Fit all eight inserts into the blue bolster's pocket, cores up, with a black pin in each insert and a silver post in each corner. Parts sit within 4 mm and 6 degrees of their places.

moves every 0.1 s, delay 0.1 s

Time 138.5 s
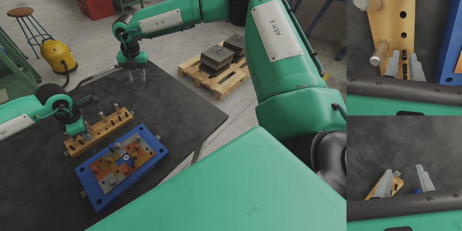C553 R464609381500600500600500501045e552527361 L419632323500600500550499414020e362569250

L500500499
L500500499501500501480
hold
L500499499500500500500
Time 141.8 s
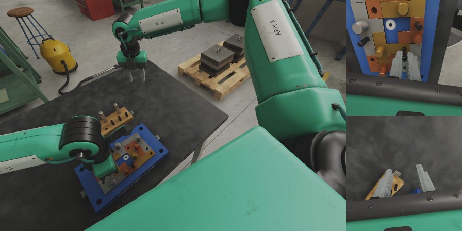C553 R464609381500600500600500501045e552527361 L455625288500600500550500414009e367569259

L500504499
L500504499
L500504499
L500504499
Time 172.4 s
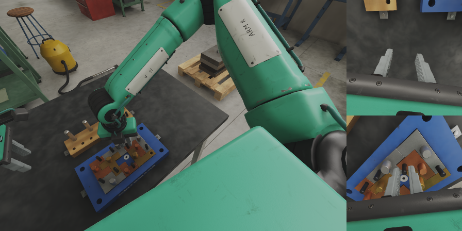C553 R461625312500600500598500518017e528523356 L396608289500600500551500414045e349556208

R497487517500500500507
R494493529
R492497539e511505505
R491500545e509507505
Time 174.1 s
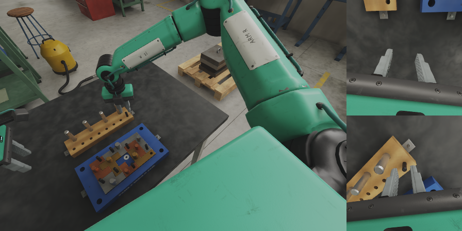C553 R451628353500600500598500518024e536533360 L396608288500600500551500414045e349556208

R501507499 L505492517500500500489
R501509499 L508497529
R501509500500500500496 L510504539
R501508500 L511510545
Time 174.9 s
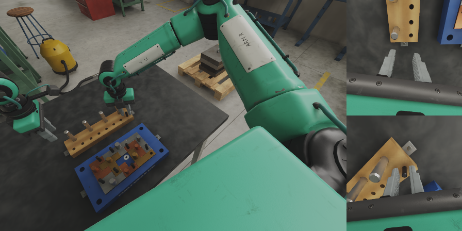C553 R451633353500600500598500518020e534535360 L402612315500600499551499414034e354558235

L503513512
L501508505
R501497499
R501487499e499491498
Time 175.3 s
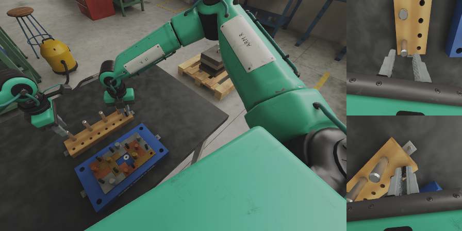C553 R451633353499600500598501518009e535536361 L403618322500600500551500414034e357561241

R502477498e501485497
R504473495e505487498
R507475490
R515481480
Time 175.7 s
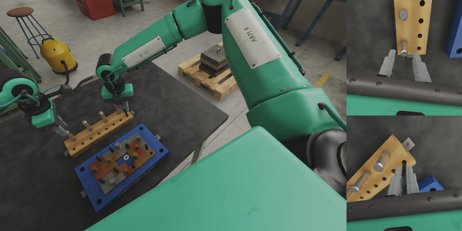C553 R452625352499600500598501518009e537530360 L403618322500600500551500414034e357561241

R522485469
R527487461
R529489457
R530490456e511485496
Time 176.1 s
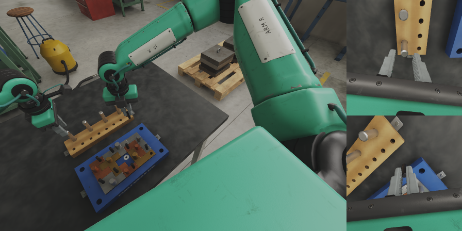C553 R460618339499600500598501518009e543523359 L403618322500600500551500414034e357561240

R530491457 L501499499
R530491456
R529492457
R526496462e500490495
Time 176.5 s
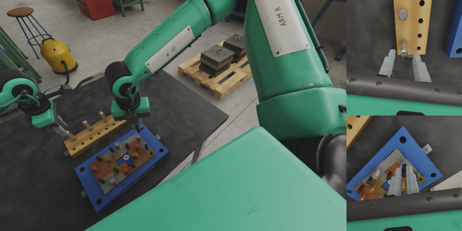C553 R473614320499600500598501518009e548517357 L403618322500600500551500414034e356561241

R523503466
R516513476
R510521484
R506522492 L501499500500501500500
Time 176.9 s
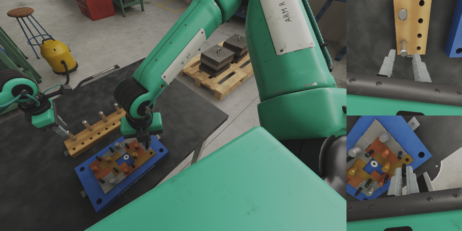C553 R483616306499600500598501518009e546514356 L403618322500600500551500414034e356561241

R503518497
R501509499 L501499499
hold
hold
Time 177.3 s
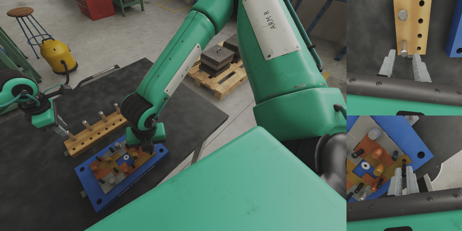C553 R484624304499600500598501518009e543519357 L403618322500600500551500414034e356561241

hold
hold
hold
R500499499
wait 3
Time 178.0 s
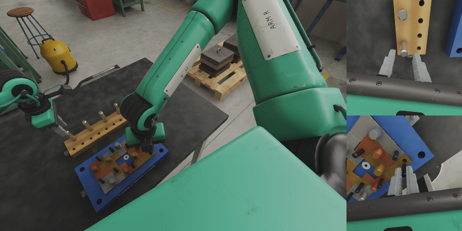C553 R484623304499600500598501518009e542519357 L403618322500600500551500414034e356561241

R501501501
R501502502
R500503503
R500503502
R501504501
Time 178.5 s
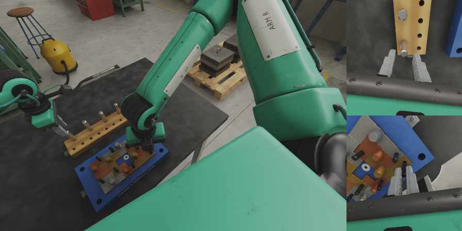C553 R484625305499600500598501518009e543520358 L403618322500600500551500414034e356561241

R501504500
R501504500
R501504499
R501504499
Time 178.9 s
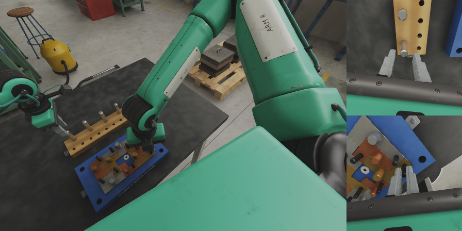C553 R484627306499600500598501518009e542521358 L403618322500600500551500414034e356561241

R501504500
R501504500
R500502499
Re497499499
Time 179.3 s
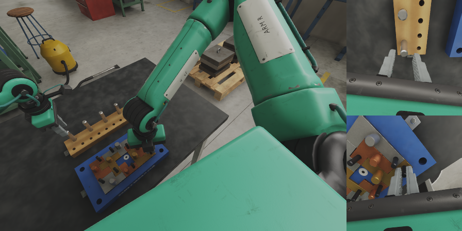C553 R484629306499600500598501518009e542523359 L403618322500600500551500414034e356561241

hold
hold
R501500499500500501510
R501500499500500501508
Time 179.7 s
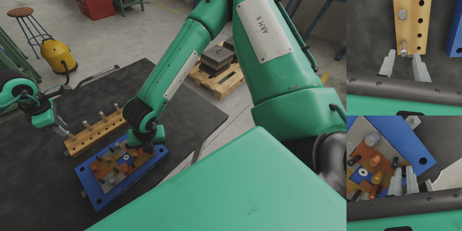C553 R484629306500600500598500518009e541522358 L403618322500600500551500414034e356561241

hold
hold
hold
R501491500 L501504499
R501481501500500500528 L500509499
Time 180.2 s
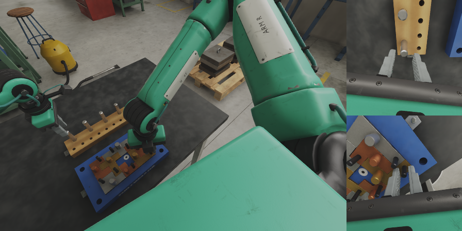C553 R484629306499600500598501518017e541523358 L403618322500600500551500414034e356561241

R500476507 L500511499
R500475516 L501512499500500500492
R499475529e529488497 L501511500
R498476539 L501507500
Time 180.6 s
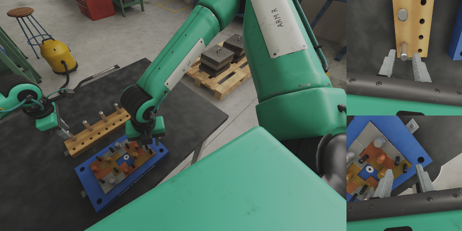C553 R484620310499600500598501518045e549517358 L403623322500600500551500414033e357563241

R498477544 L501504499
R499479543501499499500 L501502499500500500474
R499485537
R498490532
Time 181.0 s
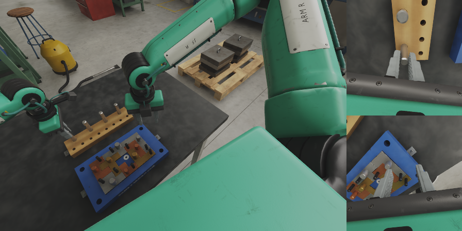C553 R482610328500600500598500519045e562515356 L403626322500600500551500414015e356564240

R498497523
R499503514 L500498499
R500504507 L500489499
L501479499
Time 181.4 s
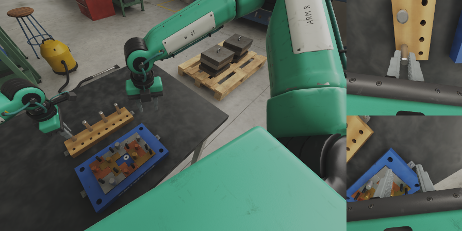C553 R482608339500600500598500519045e566517357 L403626322500600500551500414015e357564240

L503476497
L505479493
L510484485
L516488476
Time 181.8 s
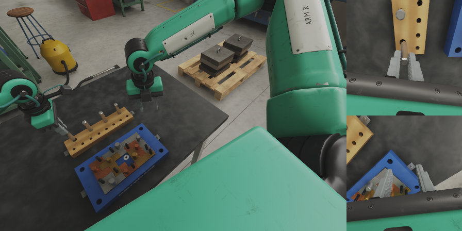C553 R482609340500600500598500519045e566517357 L404617320500600500550500414015e356561240

L522491467
L525494462
L526496462e496498489
L524498464500500500500e498497492
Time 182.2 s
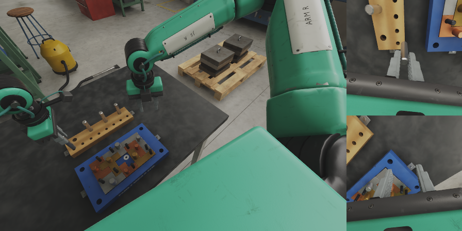C553 R482609340500600500598500519045e566517357 L413613307500600500551500414015e354560234

L521501469
L517505474
L512507482
L508508489
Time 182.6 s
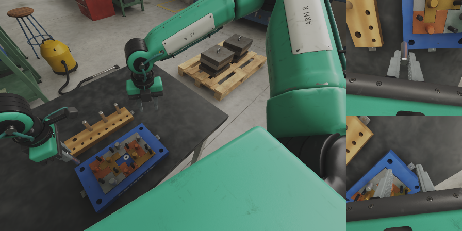C553 R481609340500600500598500519045e566517357 L421614293500600501551501414015e353560231

L504505495
L502501498
hold
hold
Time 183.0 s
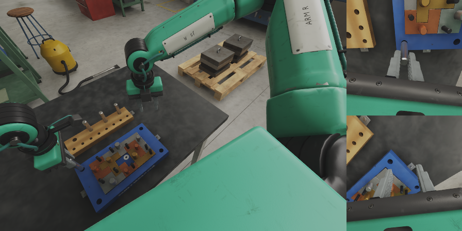C553 R481609340500600500598500519045e566517357 L424617291500600500551500414015e353561230

hold
L500501499
L500502499
L501502499
L501502499
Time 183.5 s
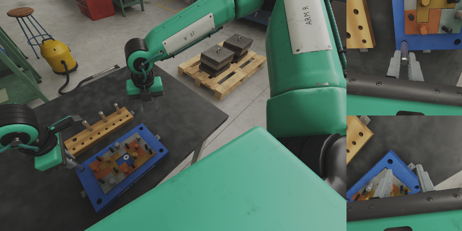C553 R481609340500600500598500519045e566517357 L423618291500600500551500414015e353562230

L501503499
L500503499
L500503499
L501504499
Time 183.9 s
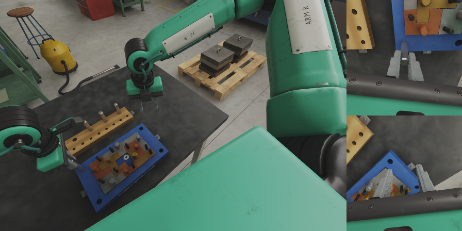C553 R481609340500600500598500519045e566517357 L423619290500600500551500414015e353562230

L501504499
L501504499
L501503499
L501503499
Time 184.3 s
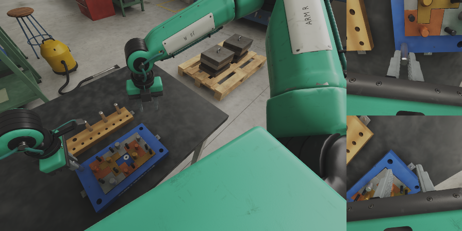C553 R481609340500600500598500519045e566517357 L423622290500600500551500414015e353564230

L501504499
L501504499
L501503499
L501503499
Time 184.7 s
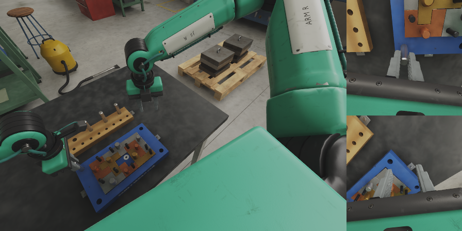C553 R481609340500600500598500519045e566517357 L423624290500600500551501414015e353565230

hold
hold
L500501499500500500513
hold
hold
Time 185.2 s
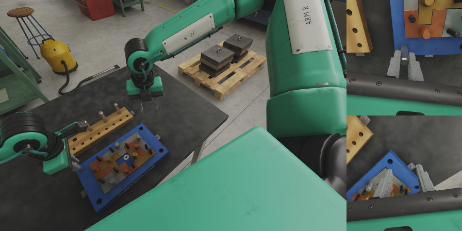C553 R481609340500600500598500519045e566517357 L423624291500600500550501414016e353565230

hold
R500499499 L501497499
R495496501e493496499 L501489499
R487492505500500500489 L501481500
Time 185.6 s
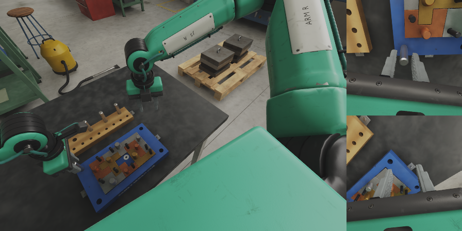C553 R481609340500600500598500519045e565517357 L423624290500600500551500414028e353565230

R476494510 L497479499
R466501514 L492481499500500500517
R458506517 L480483499
R455508518 L468485499e493490474
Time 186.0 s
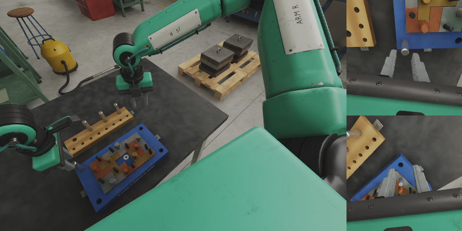C553 R471607344500600500598500519034e556517358 L421616291500600501551501414040e352561228

R455510518500501501500 L458486498e493488468
R458511517 L453487498
R465513515 L450488498
R471512512 L449489499
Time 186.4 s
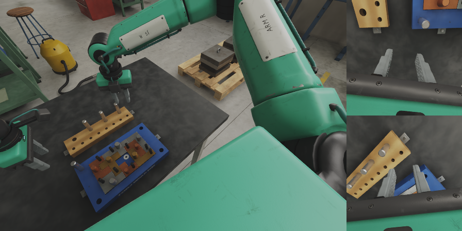C553 R452611353500600499598500518034e539523358 L404610290500600501551500414045e349556215

R480512508e476510498 L451491499
R489512505e484508499 L454493498
R497508503 L459495498
R501502501 L466498499
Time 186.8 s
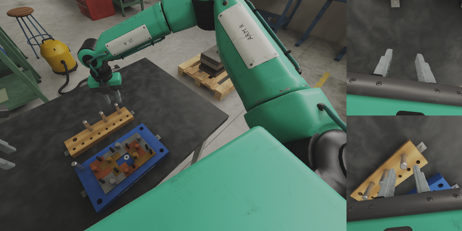C553 R442618357500600500598500518034e529528357 L382607290500600501550500414045e349555202

L476502500
L485506500
L493504499
L499501499
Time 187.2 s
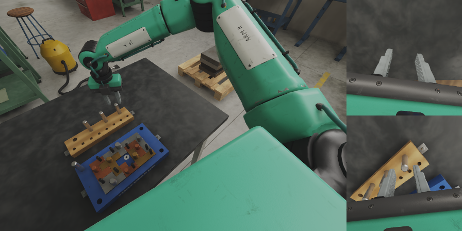C553 R441619357500600500598500518034e529529358 L370608290500600501550500414045e349556198

hold
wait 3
L502498500
hold
hold
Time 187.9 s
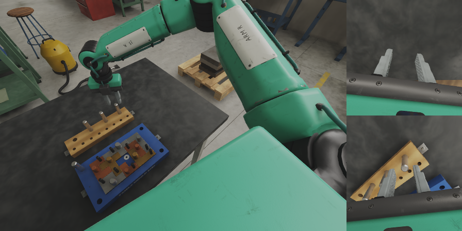C553 R441619357500600500598500518034e529529358 L369609290500600501551501414045e349556198

L502499500
hold
hold
R502505500
R502510500
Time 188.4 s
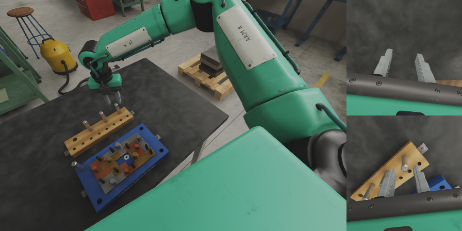C553 R441619357500600500598500518034e529529358 L369608290500600501551501414045e349556198

R502513500
R501513500500500500492
R501510500
R501506499
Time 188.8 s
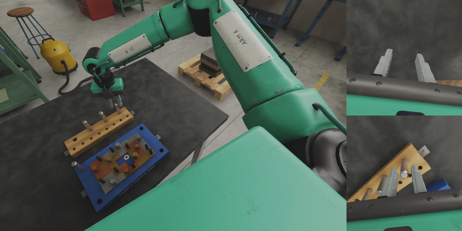C553 R442625357500600500598500518026e528532358 L369609290500600501551501414045e349556198

R502503499
R502502499
hold
hold
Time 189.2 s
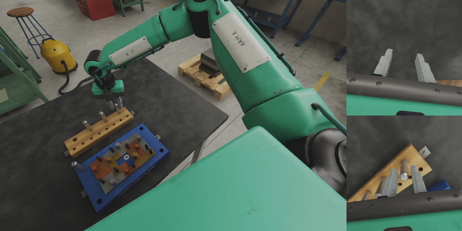C553 R442627357500600500598500518026e527533358 L369608290500600501551501414045e349556198

R501499500500500500474
hold
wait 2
R501497499
R502488499
